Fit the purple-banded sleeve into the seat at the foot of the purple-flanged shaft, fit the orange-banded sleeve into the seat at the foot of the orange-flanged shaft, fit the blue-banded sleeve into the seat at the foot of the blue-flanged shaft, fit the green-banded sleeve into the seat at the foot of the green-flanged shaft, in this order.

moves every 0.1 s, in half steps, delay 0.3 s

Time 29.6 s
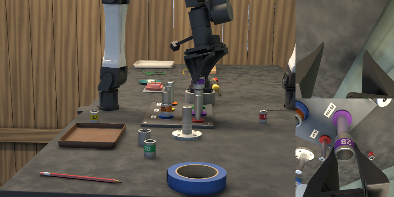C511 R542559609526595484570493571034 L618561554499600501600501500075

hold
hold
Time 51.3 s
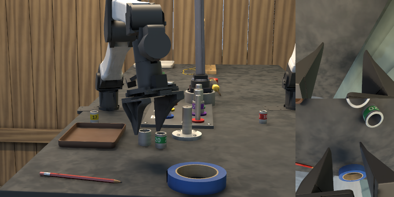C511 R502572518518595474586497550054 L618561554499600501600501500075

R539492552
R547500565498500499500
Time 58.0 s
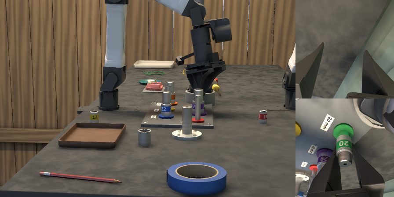C511 R545576632522596485576493564026 L618561554499600501600501500075

hold
R501504503500500500500
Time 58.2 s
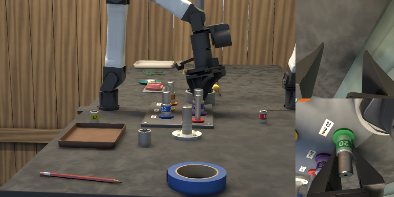C511 R545577632523596485576492564026 L618561554499600501600501500075

R504494502499500497519
R504492502
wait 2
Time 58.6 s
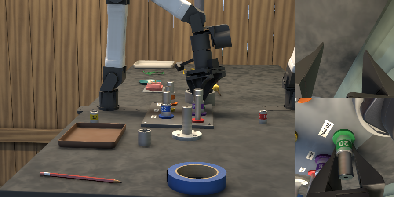C511 R545577632523596484576493564032 L618561554499600501600501500075

R504490502
R504474502
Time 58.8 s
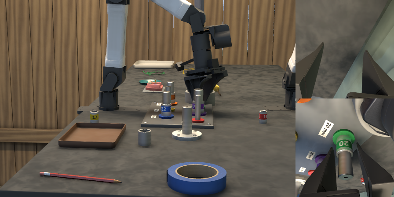C511 R545577632522596484576493564045 L618561554499600501600501500075

R502456501
R500428500
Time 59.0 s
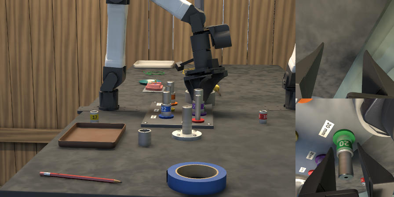C511 R545577632523596484576493564045 L618561554499600501600501500075

R498406499500500500500
R496396498
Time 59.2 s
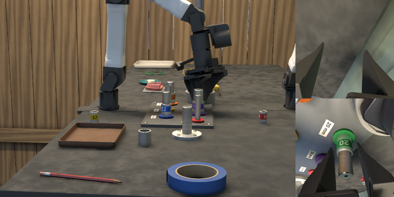C511 R545574632523596484576492564045 L618561554499600501600501500075

R496400498
R496422500
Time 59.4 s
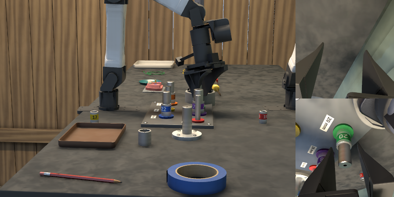C511 R545567632523596484576492564045 L618561554499600501600501500075

R496446498
R496468498500502500500
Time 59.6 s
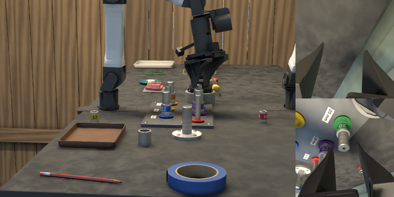C511 R545559631523596484576492564045 L618561554499600501600501500075

hold
hold
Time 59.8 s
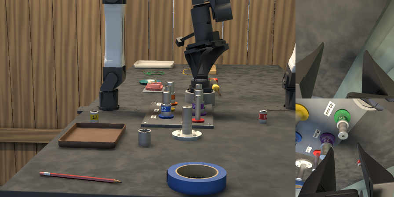C511 R545554631523596484576493564045 L618561554499600501600501500075

R501496498500500500500
hold
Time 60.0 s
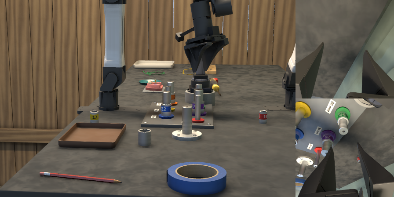C511 R545552631522596484577493564045 L618561554499600501600501500075

hold
hold
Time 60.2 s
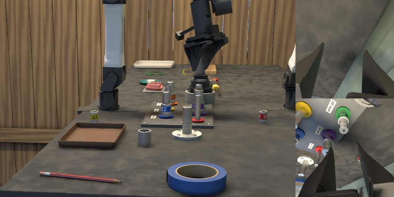C511 R545552631522596484577493564045 L618561554499600501600501500075

R501498498
hold
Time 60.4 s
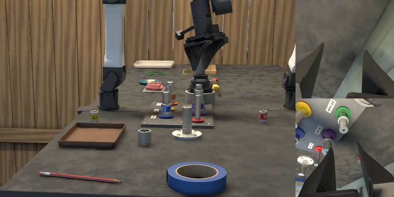C511 R545552631522596484577493564045 L618561554499600501600501500075

hold
hold
hold
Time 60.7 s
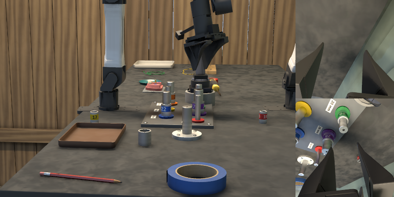C511 R545552631523596484577492564045 L618561554499600501600501500075

hold
hold
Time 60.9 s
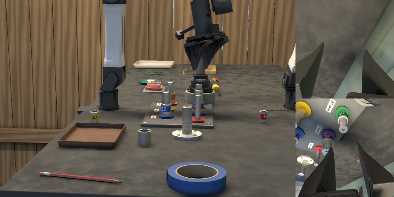C511 R545552631523596484577492564045 L618561554499600501600501500075

hold
hold
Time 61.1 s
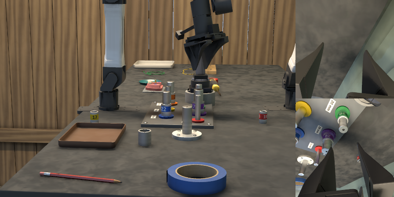C511 R545552631523596484577492564045 L618561554499600501600501500075

hold
hold
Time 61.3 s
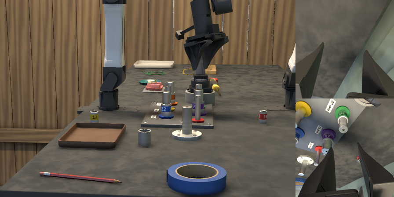C511 R545552631523596484577492564045 L618561554499600501600501500075

hold
hold
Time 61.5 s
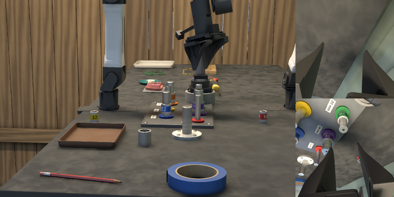C511 R545552631523596484577492564045 L618561554499600501600501500075

done
